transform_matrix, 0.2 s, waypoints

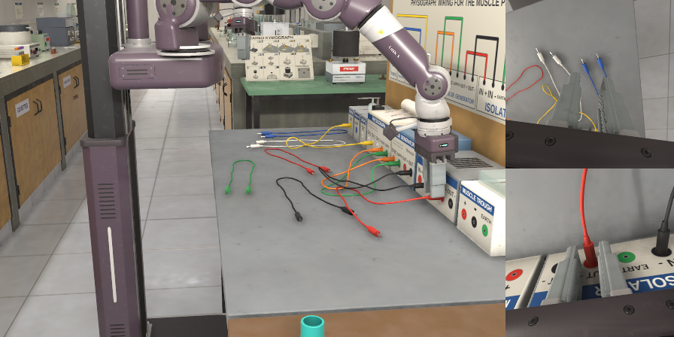R 575 -386 839, 9 1 -100, 0 100 1, 23. L 241 469 1048, -1 -19 -98, 42 89 -17, 24. Base. Camera 93 -1497 1217, 9 96 -28, 100 -9 -1
right matrix: -0.996 -0.004 0.091 0.575 -0.003 1.000 0.006 -0.386 -0.091 0.006 -0.996 0.839; gripper: 0.023
left matrix: -0.907 0.421 -0.014 0.241 0.416 0.890 -0.185 0.469 -0.065 -0.174 -0.983 1.048; gripper: 0.024
base: 0.000 0.000 0.000

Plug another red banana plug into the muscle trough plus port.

right matrix: -0.995 0.000 0.100 0.564 0.001 1.000 0.007 -0.369 -0.100 0.007 -0.995 0.865
